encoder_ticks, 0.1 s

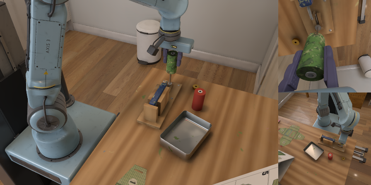R joints -42 10 3 106 -20 75 -67, 357 295 950, -1 2 -100, -100 0 1, 35. Torso joints 346. Camera 559 -365 1419, -31 67 -67, 91 42 -1
1567,2164,2076,3253,1816,2900,1290,35,346

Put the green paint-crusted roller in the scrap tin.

1570,2151,2079,3210,1790,2970,1265,1,346
